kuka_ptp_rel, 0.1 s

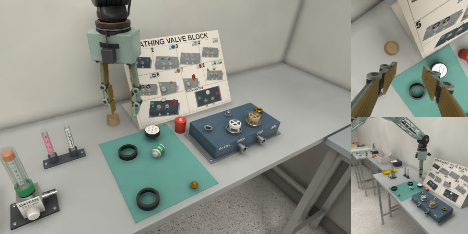R joints 2 54 69 -1 58 38, 991 -41 100, -2 -1 -100, -64 -77 2, 66. Torso joints 145. Base. Camera 367 147 512, 70 -43 -57, -50 -86 4

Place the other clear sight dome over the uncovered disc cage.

PTP_REL {A1 -0.32, A2 1.99, A3 -3.98, A4 0.01, A5 1.98, A6 0.31}
